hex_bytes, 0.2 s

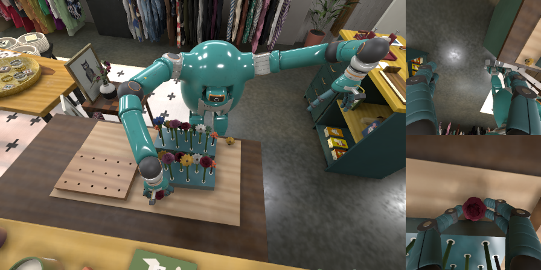R -143 780 283, 0 100 0, -100 0 -4, 35, tips 0 -26 145, 12 27 146, -12 26 146. L 527 500 546, 0 100 0, -100 0 -9, 126, tips 0 75 145, 12 -74 147, -12 -74 147. Base. Camera 823, 4 79 61, 100 -5 0

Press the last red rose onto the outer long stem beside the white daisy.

8238006D8800800800D90800800800800800800800800800800800800800800800000800800800800800800800800800800800800
